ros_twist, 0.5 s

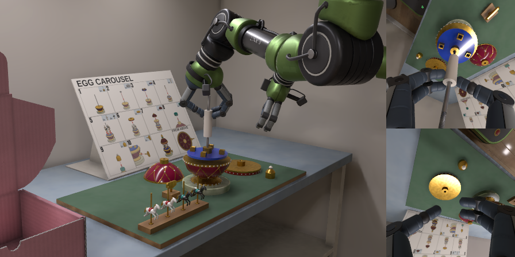R 484 -171 144, 28 20 -94, -58 82 0, 30, tips 0 -24 130, 12 23 131, -12 23 131. L 523 23 198, 12 -34 -93, 82 57 -10, 14, tips 0 16 130, 12 -17 131, -12 -14 130. Base. Camera -168 923 422, 62 -75 -22, -77 -64 3

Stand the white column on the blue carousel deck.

right_twist: {linear: {x: 0.000, y: 0.000, z: 0.000}, angular: {x: 0.00, y: 0.00, z: 0.00}}
right_gripper: {position: 0.030}
right_thumb: {thumb_x: 0.000, thumb_y: 0.000, thumb_z: 0.000}
right_index: {index_x: 0.000, index_y: 0.000, index_z: 0.000}
right_middle: {middle_x: 0.000, middle_y: 0.000, middle_z: 0.000}
left_twist: {linear: {x: 0.000, y: 0.000, z: -0.039}, angular: {x: 0.00, y: 0.00, z: 0.00}}
left_gripper: {position: 0.000}
left_thumb: {thumb_x: 0.000, thumb_y: -0.005, thumb_z: -0.002}
left_index: {index_x: 0.000, index_y: 0.004, index_z: -0.001}
left_middle: {middle_x: 0.000, middle_y: 0.003, middle_z: -0.002}
cmd_vel: {linear: {x: 0.000, y: 0.000}, angular: {z: 0.000}}
